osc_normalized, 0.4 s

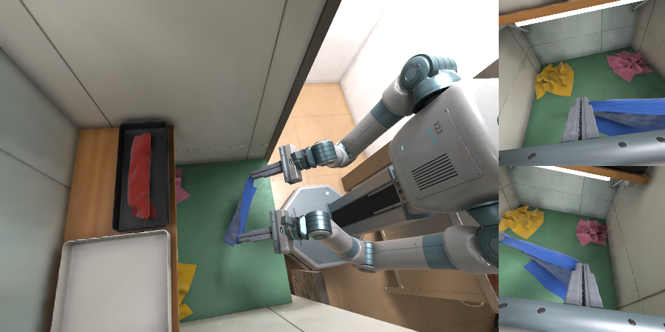R 558 -101 1017, 77 -3 -64, -1 -100 3, 2. L 630 114 999, 80 -3 -60, -6 -100 -3, 2. Base. Camera 723 210 1850, -16 -38 -91, -98 14 12

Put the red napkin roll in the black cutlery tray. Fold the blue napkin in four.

[0.049, 0.086, 0.259, 0.008, -0.090, 0.039, 1.00, -0.115, 0.147, 0.298, -0.008, -0.101, -0.005, 1.00, 0.000, 0.000, 0.000]
